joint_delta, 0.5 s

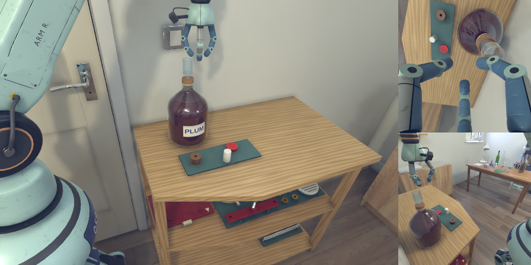R joints -32 28 70 -4 78 -38, 484 286 362, -1 -2 -100, 34 94 -2, 40, tips 0 -29 146, 25 14 146, -23 14 146. Torso joints 296. Base. Camera 186 -448 628, 31 74 -59, 93 -37 2

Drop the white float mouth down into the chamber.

R599516606511370405498t500502501i499500501m500500501 B500500500
